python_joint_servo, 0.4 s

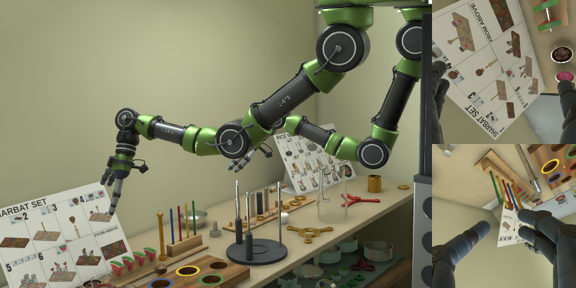R joints -18 14 101 -3 -66 -108, 628 41 280, 25 69 -68, -83 52 21, 33, tips 0 -25 145, 12 25 147, -12 24 147. L joints 20 45 58 -27 -101 -46, 728 506 275, 47 14 -87, -80 49 -35, 126, tips 0 75 145, 12 -74 147, -12 -74 147. Torso joints 752. Base. Camera -623 1448 744, 67 -71 -20, -73 -68 -5
right.servo_j([-0.321, 0.239, 1.763, -0.047, -1.147, -1.883])
right.gripper.move(0.033)
right.move_thumb(0.000, -0.025, 0.145)
right.move_index(0.012, 0.025, 0.147)
right.move_middle(-0.012, 0.024, 0.147)
left.servo_j([0.351, 0.788, 1.010, -0.476, -1.770, -0.810])
left.gripper.move(0.126)
left.move_thumb(0.000, 0.075, 0.145)
left.move_index(0.012, -0.074, 0.147)
left.move_middle(-0.012, -0.074, 0.147)
torso.move(0.752)
base.move(0.000, 0.000, 0.000)

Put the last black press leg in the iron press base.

right.servo_j([-0.117, 0.286, 1.581, -0.077, -1.145, -2.072])
